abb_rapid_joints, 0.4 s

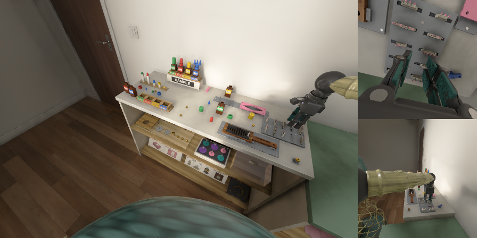R joints 129 65 42 100 -76 -75 -43, 711 -499 78, 1 0 -100, 94 -33 1, 34. Torso joints 592. Base. Head 10 45. Camera 130 13 592, 69 12 -71, 17 -99 0
MoveAbsJ [128.9,64.6,41.6,100.4,-76.4,-75.0,-43.2], vmax, fine, tool0;
g_MoveTo 33.6;
Set_torso [591.5];
Set_base [0.0,0.0,0.0];
Set_head [9.6,45.3];

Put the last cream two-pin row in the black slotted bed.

MoveAbsJ [128.1,64.8,40.5,96.3,-76.3,-74.2,-47.6], vmax, fine, tool0;
Set_base [0.1,0.0,0.0];
